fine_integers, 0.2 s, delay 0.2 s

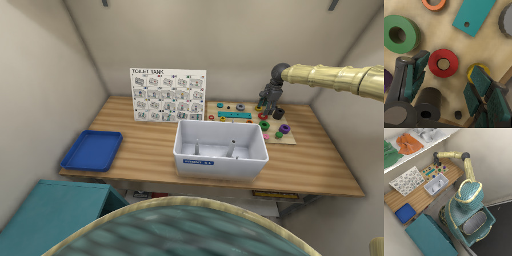R 913 -215 74, 0 -1 -100, 93 37 0, 66. Base. Camera 126 19 703, 63 17 -75, 26 -97 0
91334,-21548,7419,17642,25909,-124,6580,0,0,0

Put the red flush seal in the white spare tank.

90707,-21926,4890,17638,25913,-123,6582,-1,0,-3
